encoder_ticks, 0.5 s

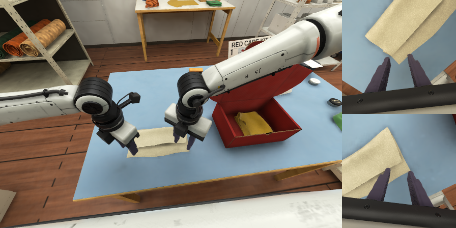R joints 110 22 -119 119 -83 63 -52, 348 -74 48, 0 0 -100, -62 -78 0, 42. L joints 81 40 -89 124 82 -90 46, 348 128 48, 0 -1 -100, -62 -78 1, 43. Torso joints 324. Base. Head -6 52. Camera 145 -7 487, 62 -6 -78, -10 -100 0
3303,2301,690,3403,1107,2759,1461,42,2970,2506,1036,3461,2978,1029,2566,43,324,0,0,2048,1984,2636

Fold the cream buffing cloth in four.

3301,2319,681,3422,1091,2750,1238,42,2948,2519,1048,3473,2967,1029,2789,43,325,0,0,2048,1984,2636
